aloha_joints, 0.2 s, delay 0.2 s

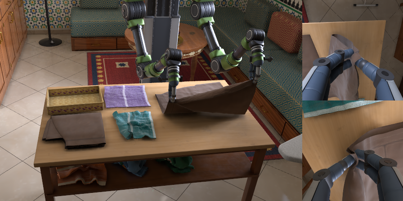R joints -19 24 110 -19 -89 -160, 617 -77 142, 14 0 -99, -98 14 -14, 0, tips 0 -5 146, 12 11 147, -12 11 147. L joints 17 38 108 18 -99 165, 653 353 255, 17 0 -99, 98 -14 17, 0, tips 0 7 146, 12 -6 148, -12 -7 147. Torso joints 502. Base. Camera 2058 -516 1036, -83 19 -52, 19 98 5
[0.296, 0.671, 1.889, 0.315, -1.723, 2.885, 0.00, 0.000, 0.007, 0.146, 0.012, -0.006, 0.148, -0.012, -0.007, 0.147, -0.338, 0.421, 1.921, -0.333, -1.557, -2.789, 0.00, 0.000, -0.005, 0.146, 0.012, 0.011, 0.147, -0.012, 0.011, 0.147, 0.502, 0.000, 0.000, 0.000]

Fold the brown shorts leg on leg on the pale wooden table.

[0.338, 0.618, 2.094, 0.363, -1.834, 2.915, 0.00, 0.000, -0.003, 0.142, 0.012, 0.002, 0.144, -0.012, 0.000, 0.144, -0.362, 0.376, 2.032, -0.361, -1.595, -2.794, 0.00, 0.000, 0.004, 0.142, 0.012, 0.004, 0.145, -0.012, 0.003, 0.145, 0.502, 0.000, 0.000, 0.000]
